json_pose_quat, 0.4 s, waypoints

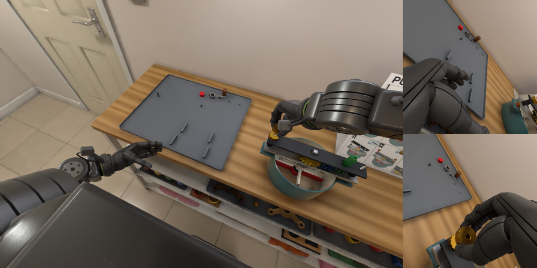R 465 -37 217, 1 0 -100, 89 46 1, 19, tips 13 22 104, 20 53 105, 5 54 105, -9 35 47, -18 35 42. L 299 265 126, 29 -96 -3, -89 -28 36, 81, tips 13 10 103, 18 -89 104, 3 -90 105, -11 -90 102, -24 -88 86. Base. Camera 119 30 589, 54 24 -81, 41 -91 0
{"right": {"position": [0.465, -0.037, 0.217], "rotation": [0.003, 0.519, 0.854, 0.004], "gripper": 0.019, "thumb": [0.013, 0.022, 0.104], "index": [0.020, 0.053, 0.105], "middle": [0.005, 0.054, 0.105], "ring": [-0.009, 0.035, 0.047], "little": [-0.018, 0.035, 0.042]}, "left": {"position": [0.299, 0.265, 0.126], "rotation": [0.509, 0.646, -0.314, 0.474], "gripper": 0.081, "thumb": [0.013, 0.010, 0.103], "index": [0.018, -0.089, 0.104], "middle": [0.003, -0.090, 0.105], "ring": [-0.011, -0.090, 0.102], "little": [-0.024, -0.088, 0.086]}, "base": [0.000, 0.000, 0.000]}

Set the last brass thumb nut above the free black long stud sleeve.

{"right": {"position": [0.470, -0.061, 0.219], "rotation": [0.002, 0.500, 0.866, 0.003], "gripper": 0.004, "thumb": [0.015, 0.044, 0.097], "index": [0.018, 0.042, 0.101], "middle": [0.005, 0.043, 0.101], "ring": [-0.008, 0.035, 0.047]}, "left": {"position": [0.300, 0.265, 0.126]}}
